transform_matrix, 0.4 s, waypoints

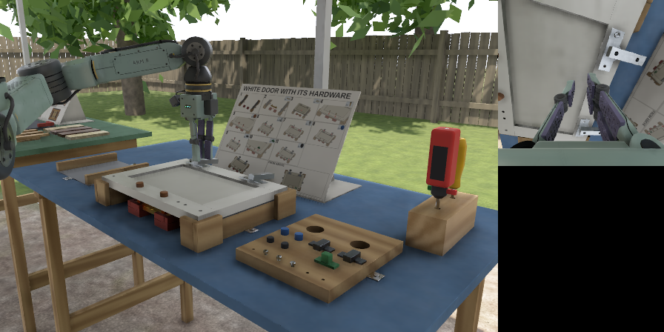R 726 45 118, 0 1 -100, 97 25 0, 21. Base. Camera 77 -779 360, 68 68 -26, 71 -71 0
matrix: -0.247 0.969 0.003 0.726 0.969 0.247 0.006 0.045 0.005 0.004 -1.000 0.118; gripper: 0.021
base: 0.000 0.000 0.000

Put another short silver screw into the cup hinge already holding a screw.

matrix: -0.044 0.999 0.000 0.674 0.999 0.044 0.007 -0.101 0.007 0.000 -1.000 0.108
